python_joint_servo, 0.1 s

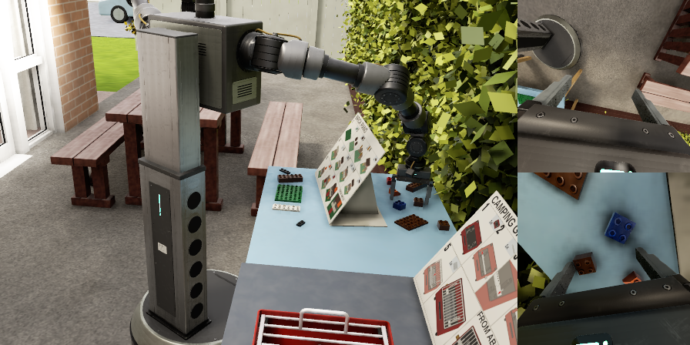R joints 75 56 -123 61 -45 13 77, 468 -605 20, 0 1 -100, -43 90 0, 110. L joints 142 62 -125 133 -84 25 100, 370 400 396, 0 0 -100, 82 57 0, 110. Torso joints 789. Base. Camera -1123 -1189 804, 71 58 -40, 64 -77 3
right.servo_j([1.303, 0.985, -2.140, 1.062, -0.786, 0.222, 1.335])
right.gripper.move(0.110)
left.servo_j([2.479, 1.074, -2.176, 2.318, -1.466, 0.441, 1.752])
left.gripper.move(0.110)
torso.move(0.789)
base.move(0.000, 0.000, 0.000)

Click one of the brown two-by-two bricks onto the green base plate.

right.servo_j([1.305, 0.987, -2.139, 1.066, -0.787, 0.220, 1.336])
right.gripper.move(0.070)
